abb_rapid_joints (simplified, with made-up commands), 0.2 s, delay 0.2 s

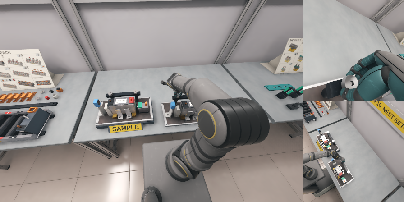R joints 146 2 147 125 -43 42 82, 436 -65 118, -2 4 -100, 61 -79 -4, 21, tips 12 20 104, 18 54 105, 3 55 105. Torso joints 519. Base. Head -6 53. Camera 13 151 633, 60 -6 -80, -10 -100 0
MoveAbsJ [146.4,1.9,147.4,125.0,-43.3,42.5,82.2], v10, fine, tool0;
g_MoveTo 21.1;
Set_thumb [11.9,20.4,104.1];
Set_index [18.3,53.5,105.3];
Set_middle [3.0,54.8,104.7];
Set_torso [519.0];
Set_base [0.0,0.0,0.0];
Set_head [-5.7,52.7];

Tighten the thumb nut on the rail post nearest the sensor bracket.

MoveAbsJ [131.1,-27.0,125.7,100.7,-13.1,74.6,110.1], v600, fine, tool0;
g_MoveTo 5.9;
Set_thumb [14.5,37.0,99.2];
Set_index [17.2,41.9,101.5];
Set_middle [3.8,48.8,103.1];
Set_torso [517.9];
Set_base [-0.1,0.0,0.0];
